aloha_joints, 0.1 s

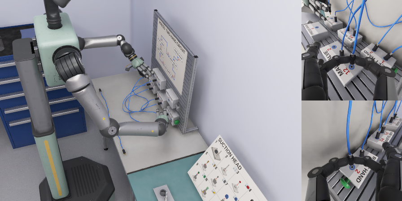R joints 18 24 -14 63 -56 -9 -15, 598 -162 58, 41 67 -62, 2 68 74, 8, tips 0 -15 129, 23 76 146, 0 10 131, -23 76 146. L joints 19 32 -16 86 -62 -13 8, 598 160 174, 40 -66 -64, -3 69 -73, 7, tips 0 15 129, 23 -77 146, 0 -10 131, -23 -77 146. Torso joints 913. Base. Camera -18 -1386 1427, 29 69 -66, 93 -36 4
[0.325, 0.566, -0.281, 1.500, -1.090, -0.233, 0.146, 0.06, 0.000, 0.015, 0.129, 0.023, -0.077, 0.146, 0.000, -0.010, 0.131, -0.023, -0.077, 0.146, 0.313, 0.413, -0.252, 1.099, -0.984, -0.160, -0.254, 0.06, 0.000, -0.015, 0.129, 0.023, 0.076, 0.146, 0.000, 0.010, 0.131, -0.023, 0.076, 0.146, 0.913, 0.000, 0.000, 0.000]

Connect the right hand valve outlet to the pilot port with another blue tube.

[0.359, 0.555, -0.299, 1.436, -1.091, -0.204, 0.103, 0.00, 0.000, 0.005, 0.123, 0.023, -0.077, 0.146, 0.000, 0.003, 0.124, -0.023, -0.076, 0.146, 0.363, 0.402, -0.277, 1.010, -0.990, -0.127, -0.295, 0.00, 0.000, -0.002, 0.120, 0.023, 0.077, 0.146, 0.000, -0.009, 0.118, -0.023, 0.077, 0.145, 0.913, 0.000, 0.000, 0.000]
